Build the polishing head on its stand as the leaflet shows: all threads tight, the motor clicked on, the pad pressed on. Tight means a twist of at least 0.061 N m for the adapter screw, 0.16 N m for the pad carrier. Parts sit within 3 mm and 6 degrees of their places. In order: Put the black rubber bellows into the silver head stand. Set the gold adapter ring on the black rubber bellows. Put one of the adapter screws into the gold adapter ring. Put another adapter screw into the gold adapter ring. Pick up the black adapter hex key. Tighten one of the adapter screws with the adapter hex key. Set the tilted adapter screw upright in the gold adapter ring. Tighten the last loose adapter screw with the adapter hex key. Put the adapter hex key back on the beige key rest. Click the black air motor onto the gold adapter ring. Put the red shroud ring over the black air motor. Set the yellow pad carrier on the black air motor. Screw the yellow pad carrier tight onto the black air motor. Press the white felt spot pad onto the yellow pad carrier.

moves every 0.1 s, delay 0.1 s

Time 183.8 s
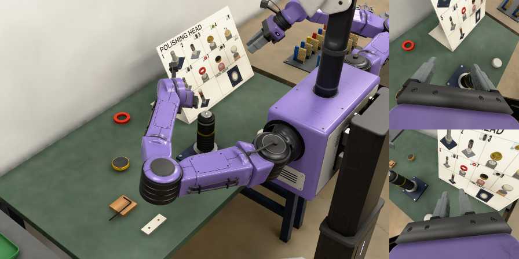C539 R552740660429571498497500600026e671722655 L494751594512569572599500483084e483717471

hold
hold
hold
hold
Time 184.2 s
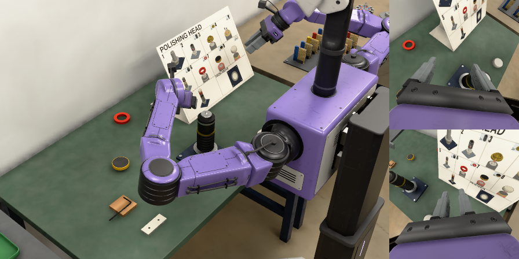C539 R551740660429571498497500600026e671722655 L493752594512569572599500484084e483717471

hold
L498501502500499500500 B500500500
L491506507500496500500
L481512515501491500500
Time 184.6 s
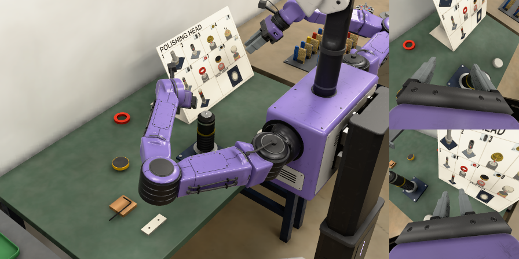C539 R551740660429571498497500600026e671722655 L493752595511569572599500485084e483717472

L467521525501485500500
L457528533501480500497
L451533537501477501500
L449534539502475501500
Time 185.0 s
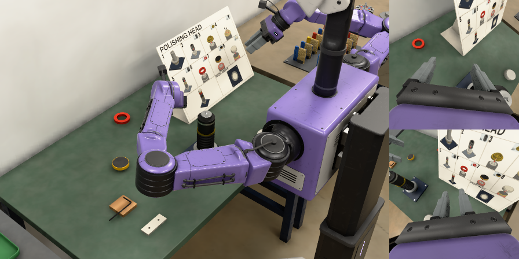C539 R551740660429571498497500600026e671722655 L482759603499568573600500501081e481717477

L448534539502475501500
L448533539502474501500e492513548
Re500500500 L447533538502474501500e494518550
L448533538502474502500
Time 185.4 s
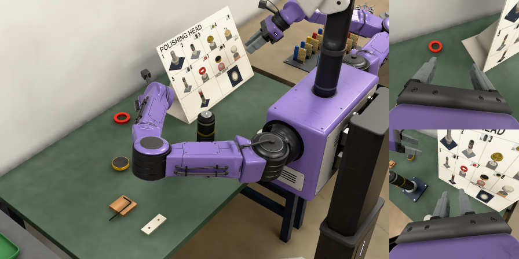C539 R551741660430571498497500600026e671723655 L462772618475567570594500533081e477721497

L449531537502475502500
L453531534502477501500
L462525528502481501500
L472518520501486501500
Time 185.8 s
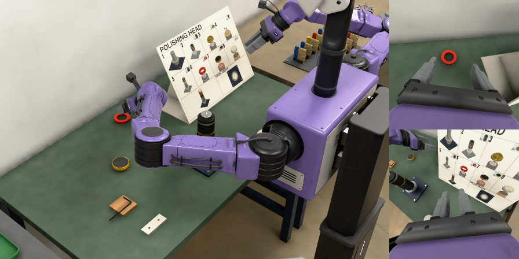C539 R551740660429571498497500600026e671722655 L446783630457566562582500557081e477727514

L484510511501491501500
hold
L498501501
hold
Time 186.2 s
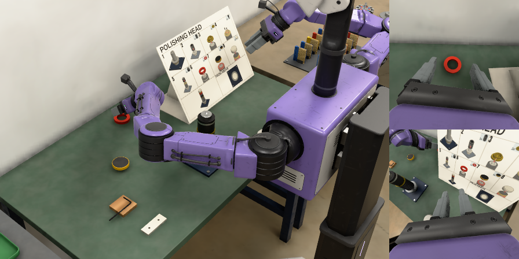C539 R551740660429571498497500600026e671722655 L442785633452565559578500563081e479729519

hold
L496511505
L492521510
L489530514
L489530516
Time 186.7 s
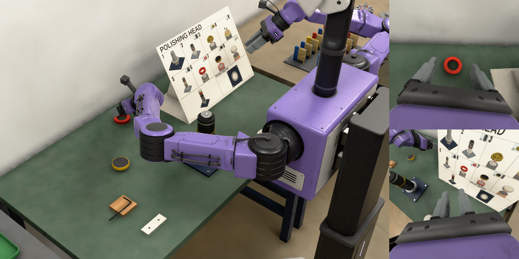C539 R551740660429571498497500600026e671722655 L441789635452565559577500563081e480732523

L490527514
L491522512
L494514507
hold
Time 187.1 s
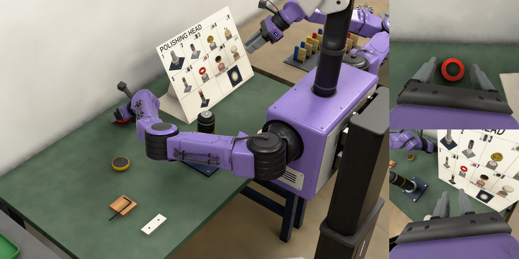C539 R551740660429571498497500600026e671722655 L438798639452565559577500563081e482736529

hold
hold
hold
L500500500500500500469
hold
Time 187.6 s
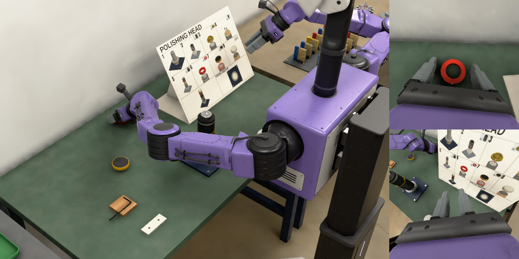C539 R551740660429571498497500600026e671722655 L437800640452565559577500563081e483737530

hold
hold
L501494499
L501484499500501500500
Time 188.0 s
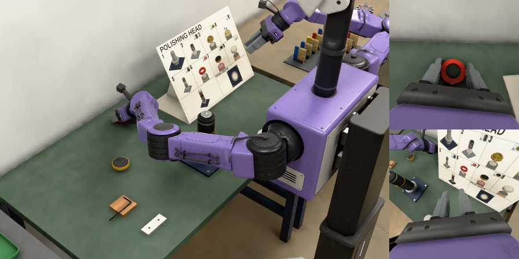C539 R551740660429571498497500600026e671722655 L437800640452565559577500563058e483737530

L505473495500503500490
L512468489500506500500
L523466480500511500500
L534468470500517500500
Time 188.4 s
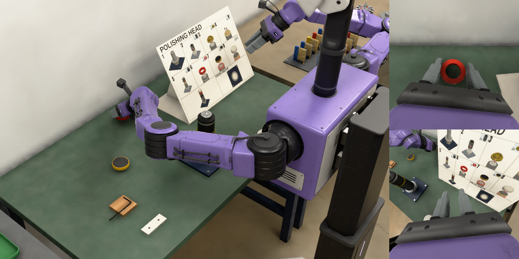C539 R551740660429571498497500600026e671722655 L438793638454565560579500561058e481733526

L542469462499521500500
L546471459499523499500e490481439
Re500500500 L548471458499524499500e496484440
L548471458500524499500
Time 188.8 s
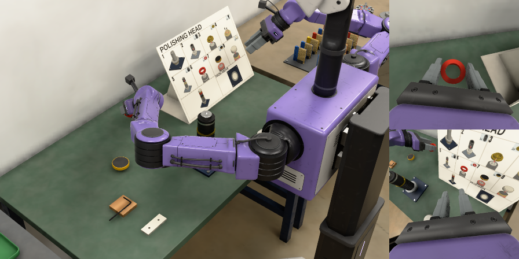C539 R551740660429571498497500600026e671722655 L453781625469565569592501540058e476725503

L548470458500524499500
L548471457500524499500
L549471457500524499500
L549471456500524499500
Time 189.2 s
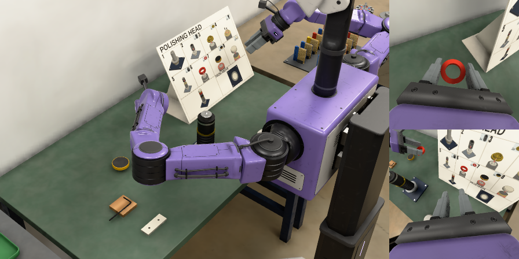C539 R551740660429571498497500600026e671722655 L469771611489565575599500514058e478720485

L549470457500524499500
L549470456500524500500
L549470456500524500500
L549471455500524500500
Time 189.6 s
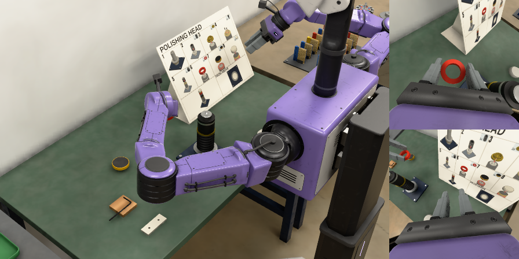C539 R551740660429571498497500600026e671722655 L483762598507565576600500491058e482719473

L547471456499524499500
L545472458499523499500
L540475463500521499500
L532481471500516499500
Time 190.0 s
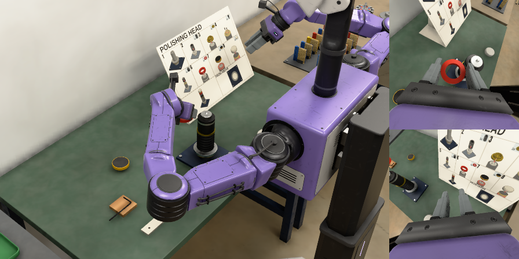C539 R551740660429571498497500600026e671722655 L500751582528565570593501462058e491720458

L521488481500511499500
L511494490
hold
hold
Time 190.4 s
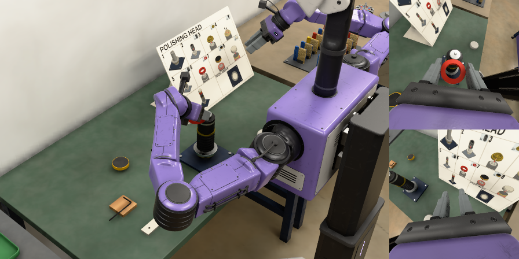C539 R551740660429571498497500600026e671722655 L508747575537565566587500451058e493721455

hold
hold
L505501510
L511502521
L517504533
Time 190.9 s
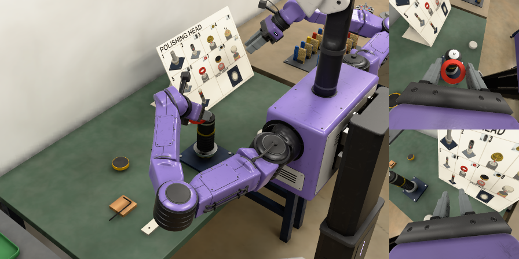C539 R551740660429571498497500600026e671722655 L508747576537565566587500451058e491720458

L519505537
L516506530
L511508520
L505510509
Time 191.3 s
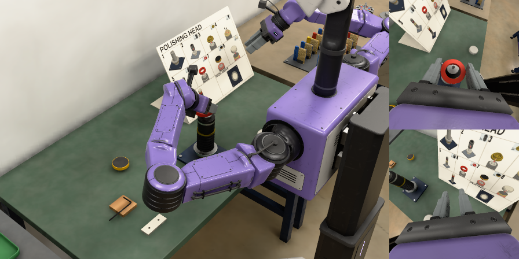C539 R551741660429571498497500600026e671722655 L514749588538565566587500451058e485716469

L502511503
L500512500
L500512500
L500512500e499508500
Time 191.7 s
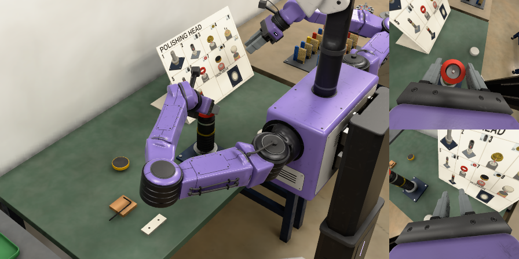C539 R551740660429571498497500600026e671722655 L515752589537565566587500451058e484717469

L500511500e499508500
L499510500e499506500
Le500500501
hold
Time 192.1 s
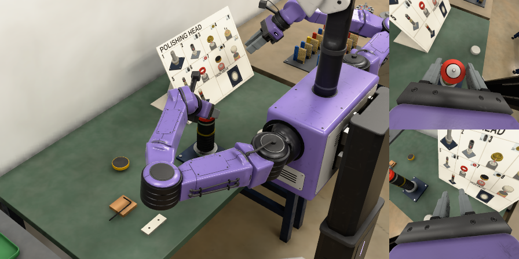C539 R551740660429571498497500600026e671721655 L515756589538565566587500451058e484719469

hold
L499501500
hold
L499501500500500500522
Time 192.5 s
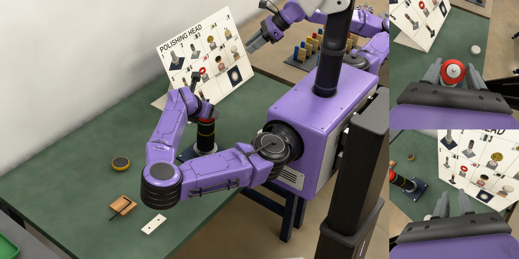C539 R551740660429571498497500600026e671722655 L515756589538565566587500451058e484719469

hold
hold
hold
L499495497
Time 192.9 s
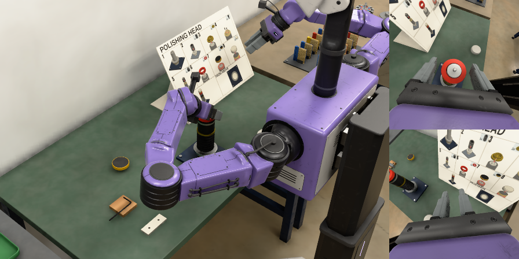C539 R551740660429571498497500600026e671722655 L515756589538565566587500451080e484719469

L496486491
L491475484
L488466478
L487465477
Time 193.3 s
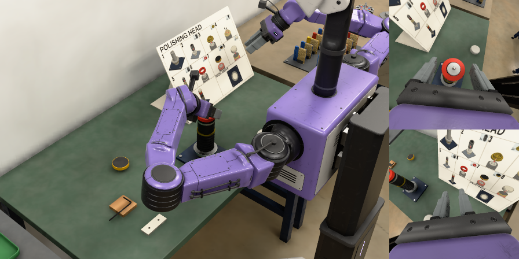C539 R551740660429571498497500600026e671722655 L513751586537565566587500451080e487718465

L489470480
L492479487
L496489493
hold
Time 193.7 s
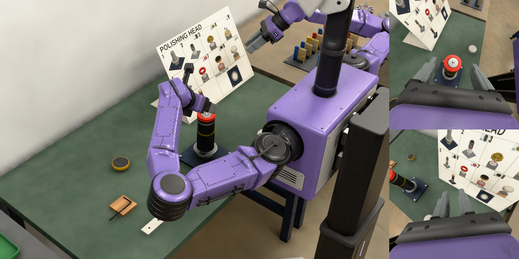C539 R551740660429571498497500600026e671722655 L510742580537565566587500451080e490718460

hold
hold
L489508499499494500500
L476516498499487500500
L460528496499477500500
